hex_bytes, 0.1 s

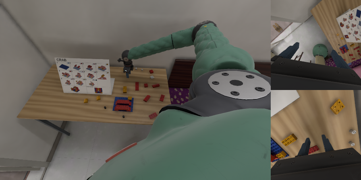R -58 761 706, 0 100 -1, 28 0 96, 40. L -673 236 243, 0 100 0, 78 0 63, 110. Head -39 54. Camera 1551, 0 82 58, 100 -1 0

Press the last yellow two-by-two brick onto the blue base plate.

89A88B81F7F980499FA21800800800800800800000800800
